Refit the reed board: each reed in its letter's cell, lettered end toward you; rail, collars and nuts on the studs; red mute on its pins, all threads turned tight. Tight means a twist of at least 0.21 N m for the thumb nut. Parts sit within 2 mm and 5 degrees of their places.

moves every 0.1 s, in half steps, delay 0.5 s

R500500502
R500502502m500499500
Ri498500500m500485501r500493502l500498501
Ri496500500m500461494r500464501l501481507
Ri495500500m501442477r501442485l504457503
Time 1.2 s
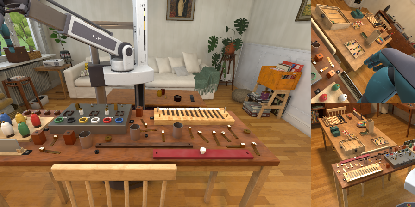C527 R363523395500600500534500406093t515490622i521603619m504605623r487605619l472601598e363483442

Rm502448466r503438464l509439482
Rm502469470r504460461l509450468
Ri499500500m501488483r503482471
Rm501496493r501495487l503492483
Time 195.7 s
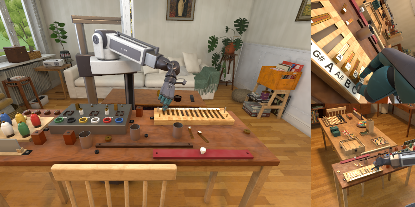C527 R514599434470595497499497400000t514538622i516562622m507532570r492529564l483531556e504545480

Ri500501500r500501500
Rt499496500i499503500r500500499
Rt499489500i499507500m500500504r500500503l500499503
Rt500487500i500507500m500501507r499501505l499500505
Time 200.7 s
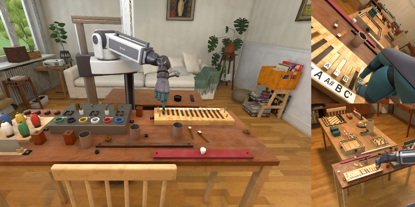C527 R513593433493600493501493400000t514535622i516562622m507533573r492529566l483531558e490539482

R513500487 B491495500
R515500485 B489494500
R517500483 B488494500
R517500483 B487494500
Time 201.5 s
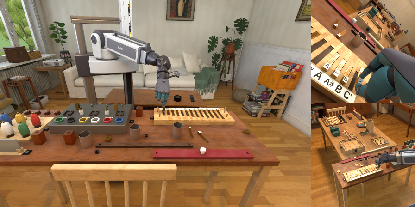C527 R513593433493600493501493400000t514535622i516561622m507533573r492529567l483531559e490539482

R504500496 B496498500
hold
hold
hold
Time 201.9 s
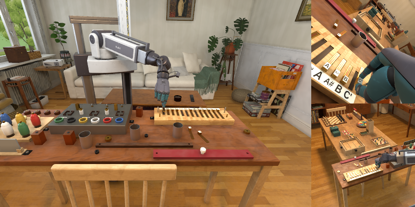C527 R513593433493600493501493400000t514535622i516561622m507533573r492529567l483531559e491539482

hold
R498514506496498504500
R497528508491498507500
R499528506494498505500
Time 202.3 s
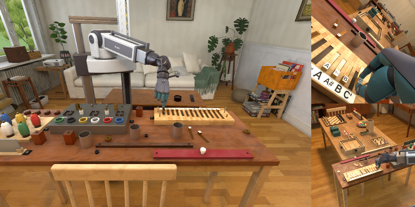C527 R513593433493600493501493400000t514535622i516561622m507533573r492529567l483531559e490539482

R500518504
R501510506
R503504508500500498500
R498504504506502482500
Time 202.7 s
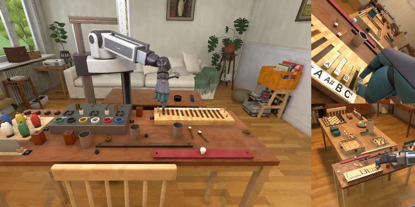C527 R513595433491599491502491400000t514535622i516561622m507533573r492529567l483531559e491540483

R492504499511500469500
R488504497508500475500i501492498
R490502497503500488500t501504499i501494499l501500501
R494502499500500496500t499502500i500498500r500500499l500500501
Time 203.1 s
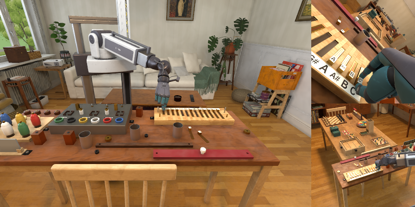C527 R513599434490599489503489401000t514535621i516562622m507533573r492529567l483531559e492545484

Rt499500500i500501500r499500500l499500500
Ri500501500r500500499l499500500
Rt499499499i500502500r500500499l501500500
Rt499498500r501500500l501500500
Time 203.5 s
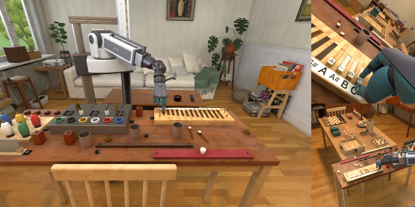C527 R513599434505600494501494400000t515535621i516561622m507533573r492529567l483531559e485544483

Rt499496500i499504500
Rt499491500i499506500m500501504r500500503l500500504
Rt499490501m500502508l500500506
Rt500490501m500502506r499500503l500501506
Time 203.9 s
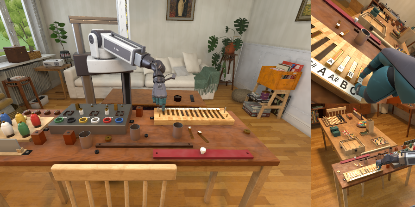C527 R512599434507600494501494400000t515535622i516563622m507533573r491529567l482531559e484544483

Rt500491501m499503505r500501503l500501505
Rm499501503r500501503l500502505
Rm500501503r500501503
Rt501495501r500501503
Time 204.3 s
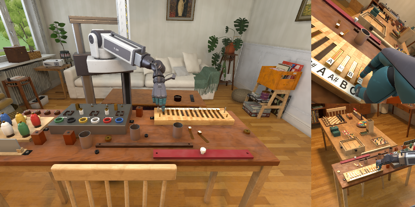C527 R512599434506600494501494400004t514531621i515567623m507533575r492529568l482531560e484544483

Rt501496502m500501503r499501503l500501502
Rr499501503
hold
R500504502t500497501m500500502
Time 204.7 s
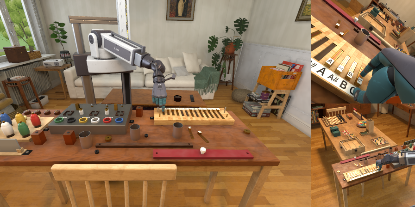C527 R512599434506600494501494400013t515525621i515570623m506536582r492530573l482532566e484544483

Rt500497501r500500501
hold
Rt501498501l501499502
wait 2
Rt501498501l500500501
Rt501499501
R498494502
R498472500
R490444497500498500500t500495500i500505501
R471424489504494502500t500493499i500508500
R450426480507490507500t500490499i500511500
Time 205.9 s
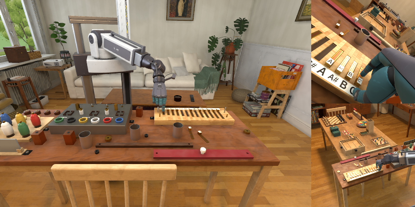C527 R512599434506600495501495400013t515525622i515570623m506536587r491531579l482532570e484544483

R426450470511484509500t500489499i500511499
R409476460515480511500t500489500i500511499
R401492458517480513500t500489500i500511499
R401498458515480515500t500489500i500511498
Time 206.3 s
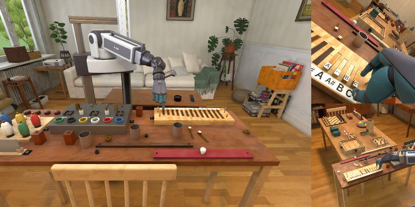C527 R512592433506600495502495400015t515523623i515571623m506536587r491531579l482532570e483538482

R401500458513478517500t500488500i500511498
R401502460513478517500t500488500i501511497
R403502458513478517500t500489500i501509497
R403500458513478517500i500506498
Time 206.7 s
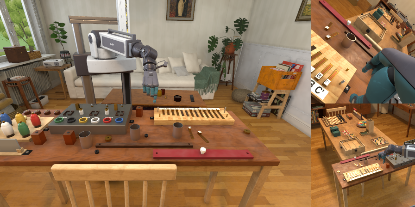C527 R497581427500600504513504401034t515511622i515584623m506536587r491531579l482532570e471527474

R401500458512480519500
R401502460510480519500
R403502460510478519500
R403502460510478519500
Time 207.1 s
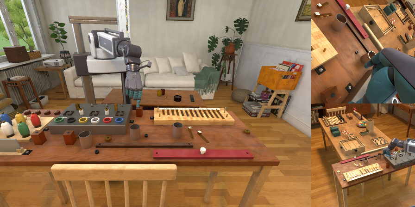C527 R476581418487598513527516405055t515497622i515597620m506536587r491531579l482532570e456524462

R403502460508478521500
R403502460508478521500
R405502462508480521500
R403502460506480521500
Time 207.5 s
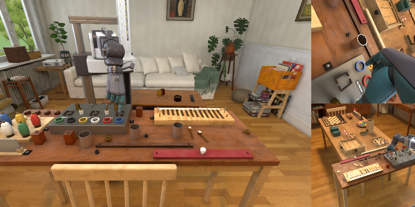C527 R455581408473594519538529412065t515490622i515603619m506536587r491531579l482532570e443523449

R405502462506478521500
R413502465504480520500
R432502472503484516500
R453502482501490510500
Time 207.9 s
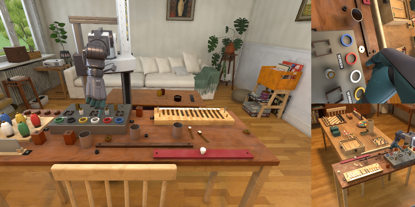C527 R434581399457588520547541422065t515490622i515603619m506536587r491531579l482532570e431523437

R478502494499496506500
hold
R500500502
hold
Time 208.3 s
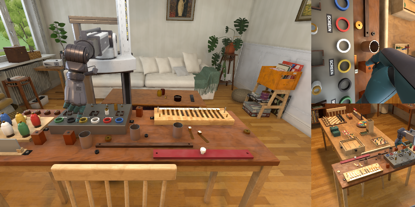C527 R413581390442580516552552432065t515490622i515603619m506536587r491531579l482532570e420523428

R502504504
R513514513
R517526517500498500500
R511540513
